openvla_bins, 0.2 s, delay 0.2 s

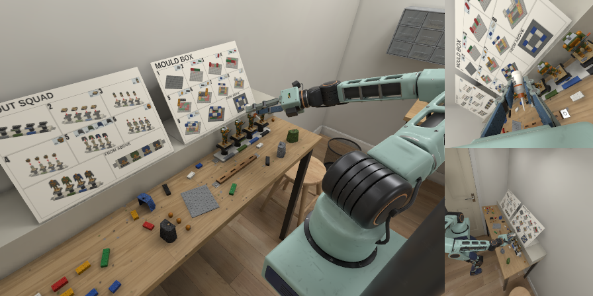R 119 -144 935, -87 14 47, 49 28 82, 25. Base. Camera 635, 1 -79 -61

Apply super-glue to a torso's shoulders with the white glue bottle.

147 134 131 83 146 157 40 128 128 128
